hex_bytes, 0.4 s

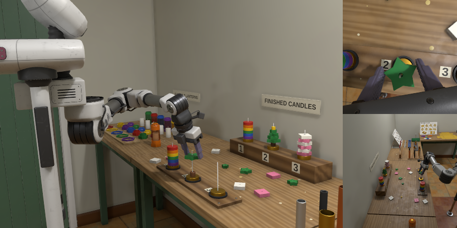R 74 367 1217, 26 93 27, 72 0 -70, 58. Base. Camera 483, -1 17 99, 100 3 0

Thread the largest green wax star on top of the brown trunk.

7257FFA0F800800800883800800800
